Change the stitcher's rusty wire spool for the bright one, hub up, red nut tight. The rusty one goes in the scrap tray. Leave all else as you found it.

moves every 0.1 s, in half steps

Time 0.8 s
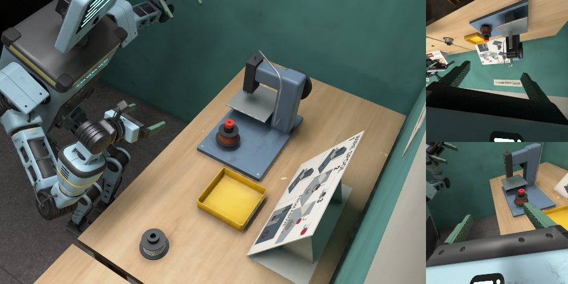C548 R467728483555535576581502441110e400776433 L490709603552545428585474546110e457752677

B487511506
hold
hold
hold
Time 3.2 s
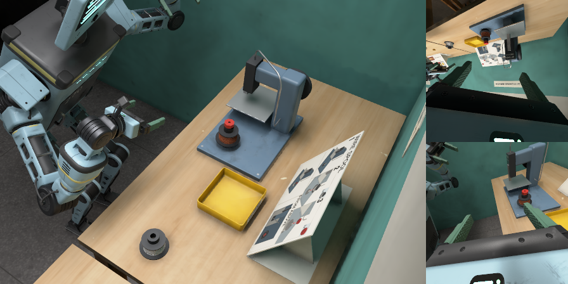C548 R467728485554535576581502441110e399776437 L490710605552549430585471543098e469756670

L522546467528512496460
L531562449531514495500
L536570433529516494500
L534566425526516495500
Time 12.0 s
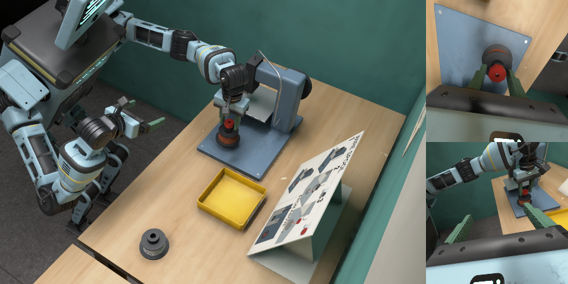C548 R467728485554535576581502441110e399776437 L534767513500600500417500556045e489728574

L499500502500614500500
L501500503500614500500
L500500500502616501500
L499500497502614501500
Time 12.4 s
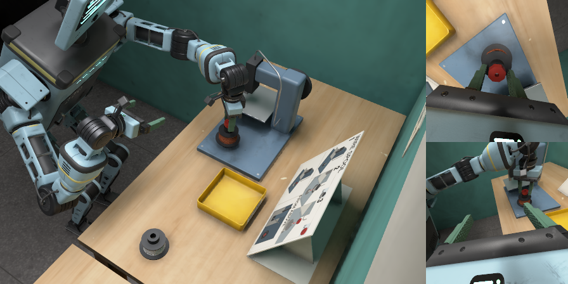C548 R467728485554535576581502441110e399776437 L534767514500600500477500597045e489727574

L499500497500614500500
L500500500499614502500
L501500503499614502500
L500500500500614500500
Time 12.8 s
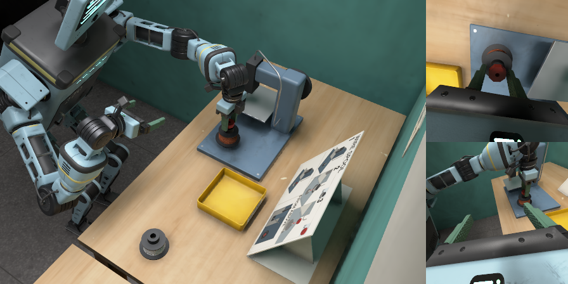C548 R467728485554535576581502441110e399776437 L534767513500600500566500575045e489726574

L500500500500614500500
L498500499499616502500
L500500500499616502500
L500500500500614500500
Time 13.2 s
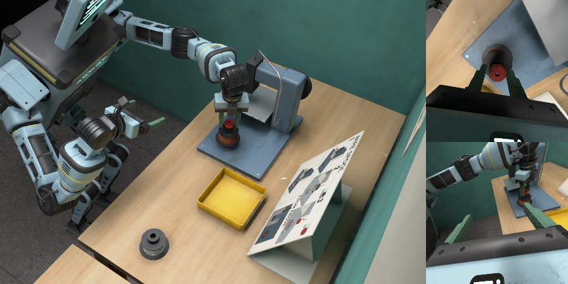C548 R467728485554535576581502441110e399776437 L534767513500600500600500498045e490726575

L500500500500614500500
L500500500500614500500
L500500500500614500500
L500500500500614500500
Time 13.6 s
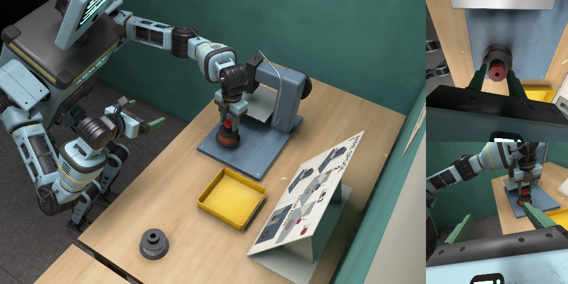C548 R467728485554535576581502441110e399776437 L534767513501600500564499423045e490725575

L500500500502614501500
L500500500502614501500
L498500499499614502500
L500500500499610502500
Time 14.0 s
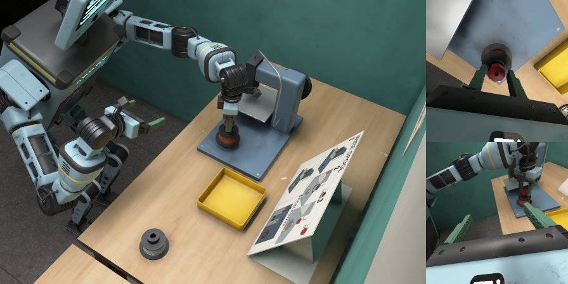C548 R467728485554535576581502441110e399776437 L533767513500600499485499401045e490724575

L500500500500572500500
L500500500
hold
hold
L500500500500500500460
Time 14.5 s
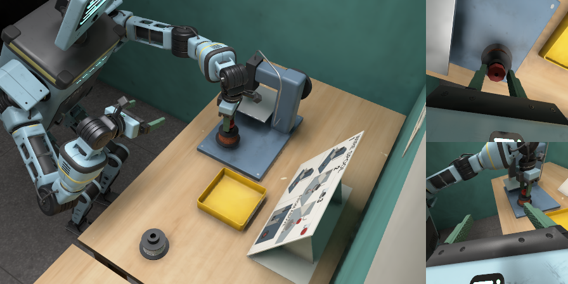C548 R467728485554535576581502441110e399776437 L534767513500600500464500407045e490724575

L500500500500500500460
L500500500500500500460
hold
L498500499500494500500
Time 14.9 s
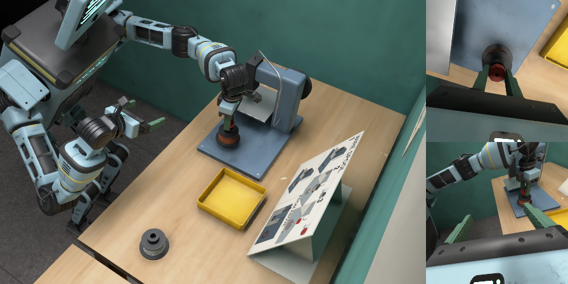C548 R467728485554535576581502441110e399776437 L534767513500600500464500407034e490724575

L498500499500458500500
L498500499500414500500
L499500497500390500500
L498500499500386500500
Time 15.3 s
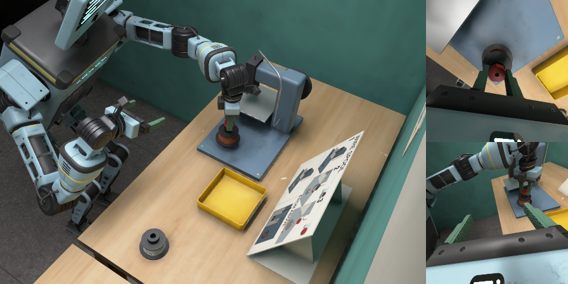C548 R467728485554535576581502441110e399776437 L534767513500600500517500401034e490724575

L498500499500386500500
L498500499501386498500
L498500499501386498500
L498500499501388498500
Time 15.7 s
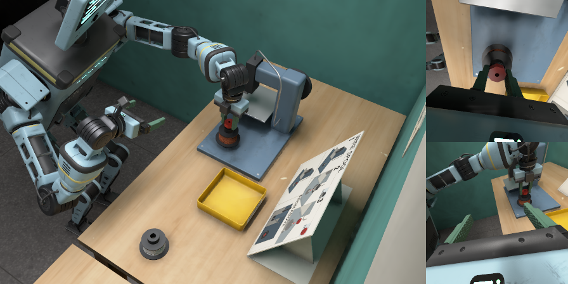C548 R467728485554535576581502441110e399776437 L534767513500600500585500448034e490725575

L498500499501388498500
L498500499501386498500
L498500499501384498500
L498500499501384498500
